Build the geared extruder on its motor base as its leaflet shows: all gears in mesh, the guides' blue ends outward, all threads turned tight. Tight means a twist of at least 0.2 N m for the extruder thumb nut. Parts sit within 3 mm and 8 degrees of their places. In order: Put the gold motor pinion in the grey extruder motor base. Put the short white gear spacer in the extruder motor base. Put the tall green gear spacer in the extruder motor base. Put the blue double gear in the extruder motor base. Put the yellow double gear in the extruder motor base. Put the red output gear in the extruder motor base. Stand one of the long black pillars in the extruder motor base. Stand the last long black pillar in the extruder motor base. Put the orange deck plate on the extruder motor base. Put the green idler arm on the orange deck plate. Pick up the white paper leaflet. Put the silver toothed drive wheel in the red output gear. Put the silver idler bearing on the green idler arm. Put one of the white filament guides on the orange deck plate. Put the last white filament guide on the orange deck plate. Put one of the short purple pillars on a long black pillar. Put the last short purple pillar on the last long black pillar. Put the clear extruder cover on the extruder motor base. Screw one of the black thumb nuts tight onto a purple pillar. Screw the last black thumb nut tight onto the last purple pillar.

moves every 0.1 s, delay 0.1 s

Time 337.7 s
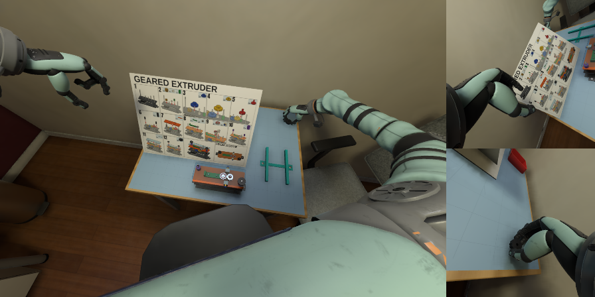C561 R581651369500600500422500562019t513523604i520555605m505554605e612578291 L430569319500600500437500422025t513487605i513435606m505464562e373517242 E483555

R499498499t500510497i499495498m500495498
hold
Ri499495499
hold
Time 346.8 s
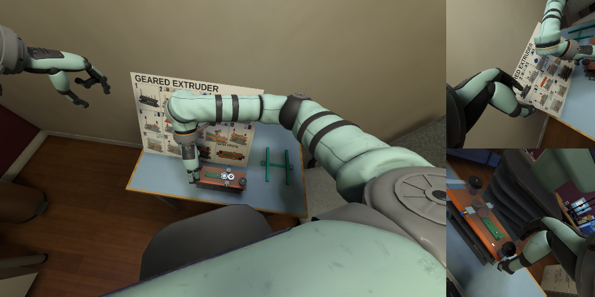C561 R482624298500600500507500400061t520493603i520566605m505568606e549580320 L431569319500600500437500422025t513487605i513435606m505464562e374517242 E483555

R515498492t494518502m500496499
R509498487t493518502m500497499
R503499485
R495499486t497508500
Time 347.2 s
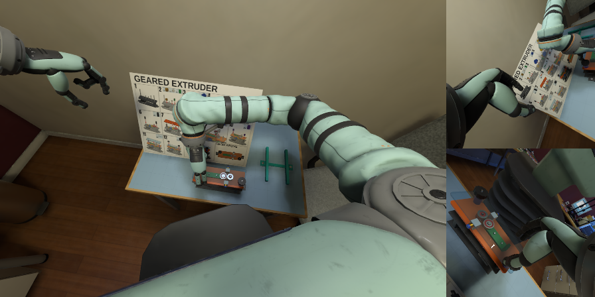C561 R486624294500600500506500400048t517505605i520566605m505566605e554581321 L430569319500600500437500422025t513487605i513435606m505464562e373517242 E483555

R488499488t495509499
R484499495t491509499
R483499503t490506499
R488499511t487499500
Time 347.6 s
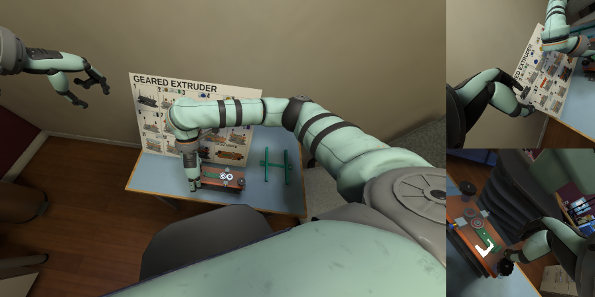C561 R481624292500600500506500400034t519519604i520566605m505566605e549581320 L430569319500600500437500422025t513487605i513435606m505464562e373517242 E483555

R495500516t490494500
R505500516t493491501
R513499513t497491501
R510498512t501493501
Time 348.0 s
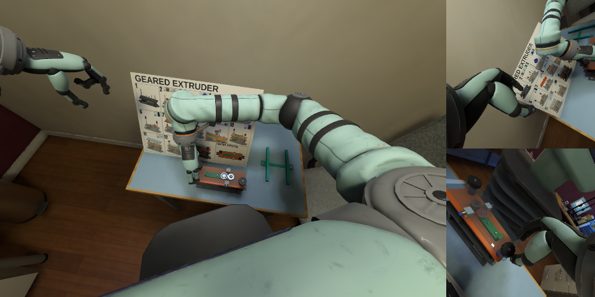C561 R482624299500600500506500400040t504514604i520566605m505566605e550580321 L430569319500600500437500422025t513487605i513435606m505464562e374517241 E483555

R504498511t505495501
R500498507t506499500
Rt505501500
Rt504502500
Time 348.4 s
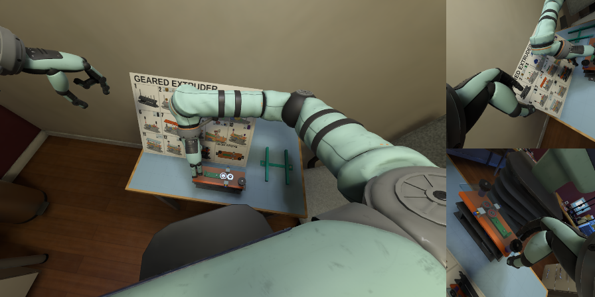C561 R482624302500600500506500400044t510510604i520566605m505566605e550579322 L430569319500600500437500422025t513487605i513435606m505464562e373517242 E483555

hold
hold
hold
R502499499
R502500499
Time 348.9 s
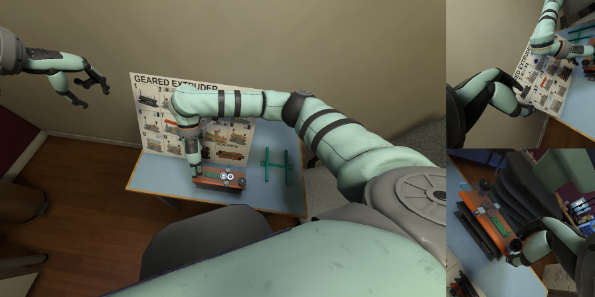C561 R482624302500600500506500400042t513512604i520566605m505566605e550579321 L430569319500600500437500422025t513487605i513435606m505464562e374517241 E483555

hold
hold
R502499493
R503499487
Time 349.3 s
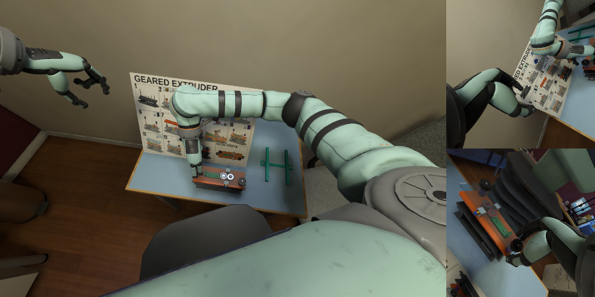C561 R483624302500600500506500400042t513512604i520566605m505566605e550579321 L430569319500600500437500422025t513487605i513435606m505464562e374517242 E483555

R508499487m500501500
R513499489i499501500e512506498
R511499486t501506500e509507497
R505499483t501508500
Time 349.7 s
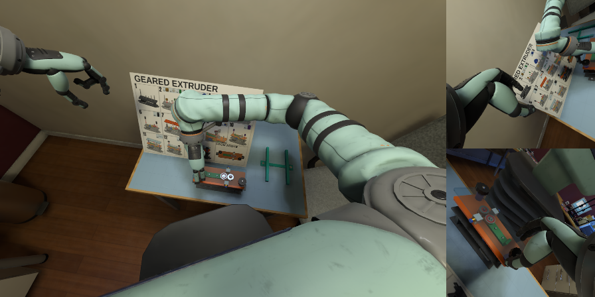C561 R486624297500600500506500400048t512506604i520566605m505567605e554581320 L430569319500600500437500422025t513487605i513435606m505464562e374517241 E483555

R496499484t499510500
R488499488t497510499
R484499496t494510499
R483499504t491506499
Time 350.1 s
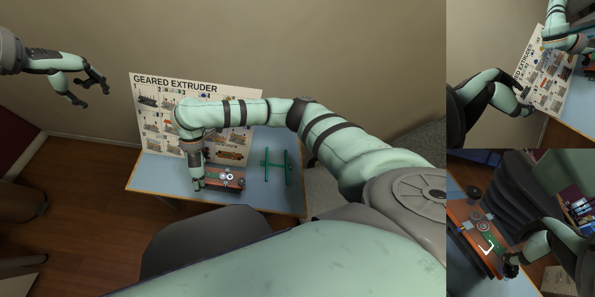C561 R483624292500600500506500400039t520515604i519567605m505567605e549582320 L430569319500600500437500422025t513487605i513435606m505464562e373517242 E483555

R488499512t491499500
R496500516t493494501i501500500
R506500515t496491501
R515499511t499489501
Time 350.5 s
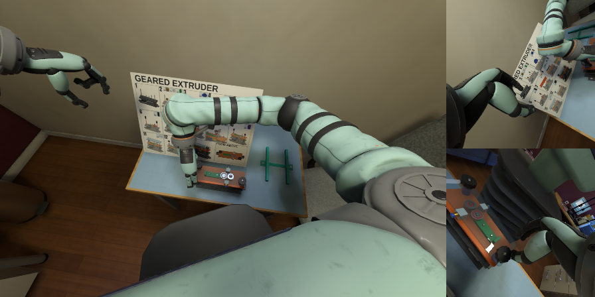C561 R480624296501600500506500400032t509522603i520567605m505567605e548581321 L430569319500600500437500422025t513487605i513435606m505464562e374517242 E483555

R520499503t503490501
R522499494t509493501
R516499484t513500502i500499500
R507499478t512507501
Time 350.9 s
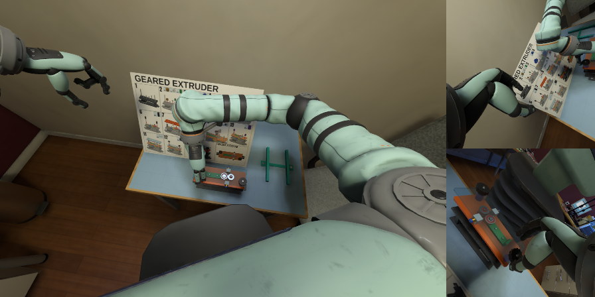C561 R486624297500600500507500400051t504503603i520567605m505567605e554580320 L431569319500600500437500422025t513487605i513435606m505464562e374517241 E483555

R494499479t507510501
R484499486t504509500
R480499497t501507500
R481500507t499505500
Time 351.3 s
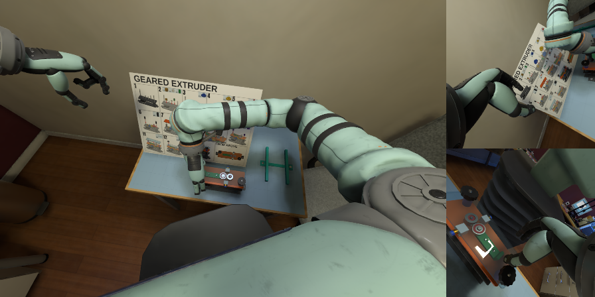C561 R484624290500600500506500400044t517510605i520566605m505567605e551582320 L430569319500600500437500422025t513487605i513435606m505464562e373517242 E483555

R489500515t498503500e489500499
R498500520t495500500
R509500519t497496500
R518500514t499492500
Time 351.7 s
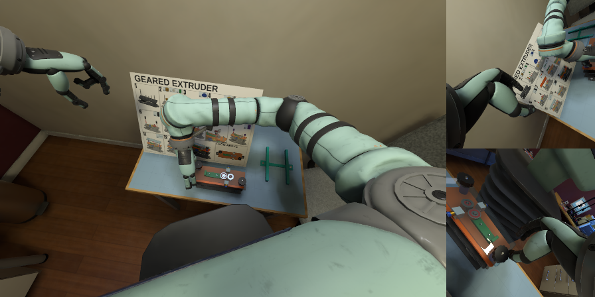C561 R479624295501600500506500400034t514520604i520566605m505567605e546581320 L430569319500600500437500422025t513487605i513435606m505464562e374517242 E483555

R523499504t503492501
R524499494t509495501
R518499485t511503501m500498500
R508499478t509508501i500497500
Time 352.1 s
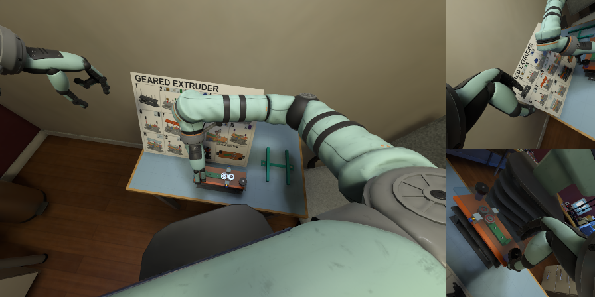C561 R487624297500600500506500400052t508504604i520569605m505568605e555581320 L431569319500600500437500422025t513487605i513435606m505464562e374517241 E483555

R494499479t503504500
R484499485t499507500i499497500m500496500
R480500497t498512499i499495499m500494499
R481500507t498514498i499494499m500493498
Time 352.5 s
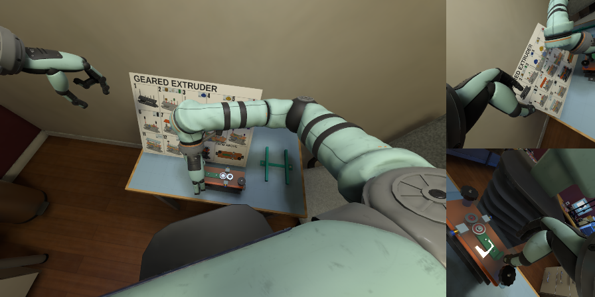C561 R484624290500600500506500400044t516509605i520565605m505566605e551582320 L430569319500600500437500422025t513487605i513435606m505464562e373517242 E483555

R489500515t497499500i500503500m500503500
R499499520t496494501m500505501
R509499518t496489501
R515499515t499490501
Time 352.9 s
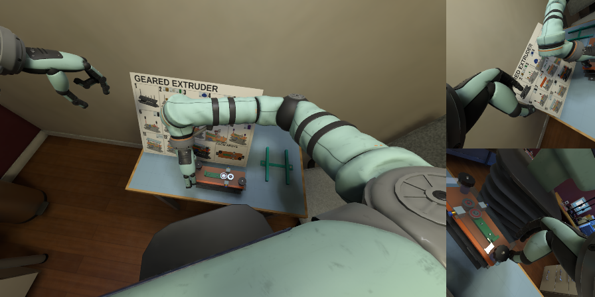C561 R479624295501600500506500400034t512518604i519565605m505565605e546580320 L430569319500600500437500422025t513487605i513435606m505464562e374517242 E483555

R513499515t503491500
R507499514e504500500
R503499508t503500500m501495499
R501499502t502503500
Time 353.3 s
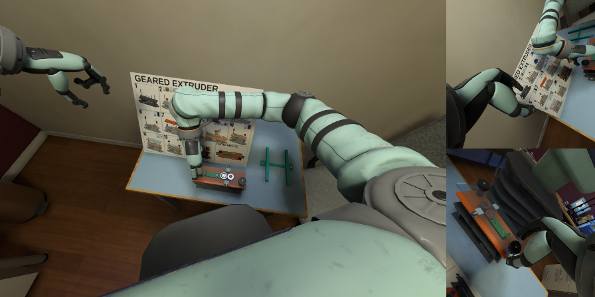C561 R483624302500600500506500400047t511508604i520567605m505568605e550580321 L430569319500600500437500422025t513487605i513435606m505464562e374517242 E483555

hold
Rt501503500
Rt500503500i500497500m500498500
Rt500505500i500495500m500496500
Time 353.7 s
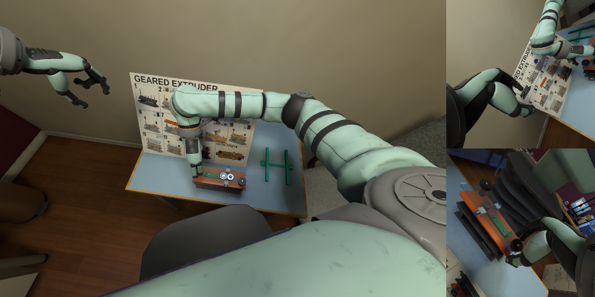C561 R483624302500600500506500400043t513511604i520567605m506566605e550580321 L430569319500600500437500422025t513487605i513435606m505464562e374517242 E483555

R501500499t500505500
Rt500505500i500495500m500496501
R501500500t500504500i500495500m500496501
Rt500504500m500496500
